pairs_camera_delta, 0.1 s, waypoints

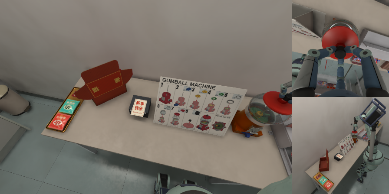R 605 0 524, -1 55 83, 90 37 -24, 23, tips 0 -20 146, 17 11 146, -15 10 146. Base. Camera 736, 0 -56 -83

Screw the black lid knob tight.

position x=-3 y=-1 z=+0 rotation rx=+0.0 ry=+8.9 rz=+12.9 grip=-15 thumb thumb_x=+0 thumb_y=+16 thumb_z=-8 index index_x=-17 index_y=-16 index_z=-11 middle middle_x=+19 middle_y=-14 middle_z=-12 | base forward=+0 left=+0 turn_left=+0.0
